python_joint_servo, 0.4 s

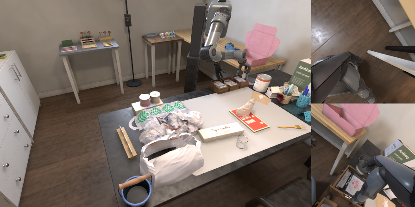R joints -15 52 -48 130 7 -43 22, 331 -113 866, 0 2 -100, 75 66 2, 88, tips 17 -5 123, 28 99 125, 6 99 124, -13 40 66. L joints -41 15 -8 73 -92 22 -130, 212 236 655, 63 -66 -41, 11 -45 89, 96, tips 17 13 122, 29 -106 123, 6 -107 125, -18 -107 121. Torso joints 782. Base. Camera 47 -1686 1570, -26 76 -59, 95 31 -1
right.servo_j([-0.257, 0.912, -0.842, 2.277, 0.120, -0.756, 0.388])
right.gripper.move(0.088)
right.move_thumb(0.017, -0.005, 0.123)
right.move_index(0.028, 0.099, 0.125)
right.move_middle(0.006, 0.099, 0.124)
right.move_ring(-0.013, 0.040, 0.066)
left.servo_j([-0.723, 0.262, -0.144, 1.266, -1.605, 0.380, -2.265])
left.gripper.move(0.096)
left.move_thumb(0.017, 0.013, 0.122)
left.move_index(0.029, -0.106, 0.123)
left.move_middle(0.006, -0.107, 0.125)
left.move_ring(-0.018, -0.107, 0.121)
torso.move(0.782)
base.move(0.000, 0.000, 0.000)

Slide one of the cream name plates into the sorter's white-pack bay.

right.servo_j([-0.444, 0.623, -0.652, 2.282, 0.194, -0.880, 0.012])
right.move_middle(0.006, 0.098, 0.124)
right.move_ring(-0.013, 0.040, 0.067)
left.servo_j([-0.724, 0.263, -0.144, 1.267, -1.605, 0.380, -2.263])
